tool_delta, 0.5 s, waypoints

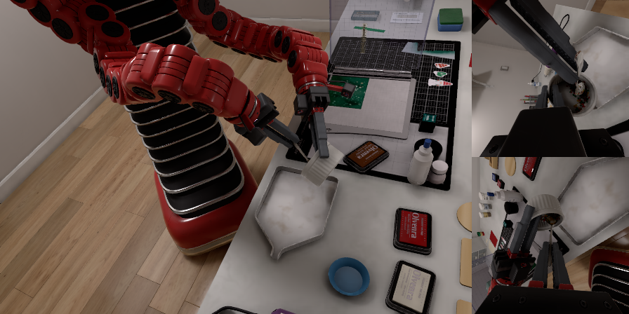R 18 516 512, 53 83 18, -82 56 -13, 7. L 75 517 461, -2 32 -95, -27 91 31, 9. Camera 646, -14 72 68, 98 19 0

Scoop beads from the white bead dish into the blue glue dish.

R495506503474516464494 L500500499500500500491
